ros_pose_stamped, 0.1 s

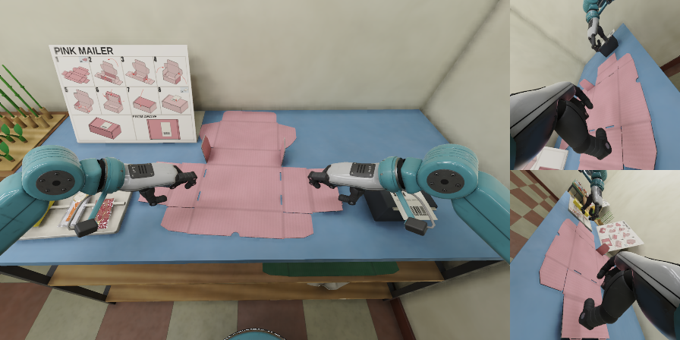R 463 -173 87, 21 13 -97, 42 88 21, 29, tips 16 16 107, 16 77 108, 6 44 75. L 460 183 89, 22 -13 -97, -42 88 -21, 29, tips 16 -16 107, 16 -77 108, 6 -44 74. Base. Head 0 50. Camera 185 0 503, 64 0 -76, 0 -100 0
right_pose: {position: {x: 0.4629, y: -0.1734, z: 0.0870}, orientation: {x: 0.225, y: 0.966, z: 0.086, w: 0.090}}
right_gripper: {position: 0.0291}
right_thumb: {thumb_x: 0.0157, thumb_y: 0.0163, thumb_z: 0.1070}
right_index: {index_x: 0.0161, index_y: 0.0772, index_z: 0.1076}
right_middle: {middle_x: 0.0059, middle_y: 0.0436, middle_z: 0.0747}
left_pose: {position: {x: 0.4602, y: 0.1835, z: 0.0891}, orientation: {x: -0.227, y: 0.966, z: -0.087, w: 0.092}}
left_gripper: {position: 0.0290}
left_thumb: {thumb_x: 0.0162, thumb_y: -0.0163, thumb_z: 0.1070}
left_index: {index_x: 0.0160, index_y: -0.0771, index_z: 0.1079}
left_middle: {middle_x: 0.0064, middle_y: -0.0435, middle_z: 0.0740}
base: {forward: 0.0000, left: 0.0000, turn_left: 0.000}
head: {pan: 0.000, tilt: 0.871}

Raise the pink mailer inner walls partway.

right_pose: {position: {x: 0.4450, y: -0.1773, z: 0.0506}, orientation: {x: 0.214, y: 0.970, z: 0.089, w: 0.079}}
right_gripper: {position: 0.0292}
right_thumb: {thumb_x: 0.0164, thumb_y: 0.0155, thumb_z: 0.1062}
right_index: {index_x: 0.0162, index_y: 0.0766, index_z: 0.1075}
right_middle: {middle_x: 0.0059, middle_y: 0.0443, middle_z: 0.0745}
left_pose: {position: {x: 0.4420, y: 0.1863, z: 0.0523}, orientation: {x: -0.216, y: 0.969, z: -0.090, w: 0.079}}
left_gripper: {position: 0.0289}
left_thumb: {thumb_x: 0.0161, thumb_y: -0.0162, thumb_z: 0.1071}
left_index: {index_x: 0.0158, index_y: -0.0771, index_z: 0.1080}
left_middle: {middle_x: 0.0064, middle_y: -0.0442, middle_z: 0.0740}
base: {forward: 0.0001, left: 0.0000, turn_left: 0.000}
head: {pan: 0.002, tilt: 0.870}
